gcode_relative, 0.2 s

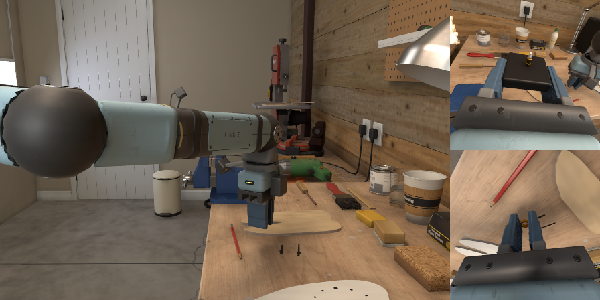R 582 -634 62, 0 0 -100, 97 25 0, 14. L 685 -392 202, 56 -83 0, -83 -56 0, 55. Camera 32 -1099 341, 69 70 -19, 72 -70 -1

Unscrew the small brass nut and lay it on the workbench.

T1 G91 G1 X-3.2 Y-4.7 Z-31.6 A0.0 B0.0 C-0.4 S0.0
T2 G91 G1 X0.0 Y0.0 Z0.0 A0.0 B0.0 C0.0 S45.4
